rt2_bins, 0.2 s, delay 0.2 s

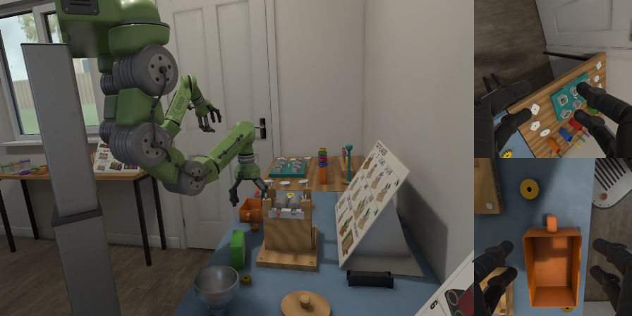R 426 -35 75, 1 0 -100, -72 70 -1, 91, tips 18 -53 147, 18 54 147, -18 54 147, -18 -54 147. L 511 430 319, 52 28 -81, 72 37 59, 51, tips 19 34 146, 18 -33 147, -18 -34 146, -18 34 146. Base. Camera -75 -926 466, 45 87 -21, 88 -47 -8

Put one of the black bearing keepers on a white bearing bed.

0 128 128 128 128 128 128 69 128 128 128 128 128 128 128 128 128 128 128 128 128 128 128 128 128 128 151 128 128 128 128 128 128 128 128 128 128 128 128 128 128 128
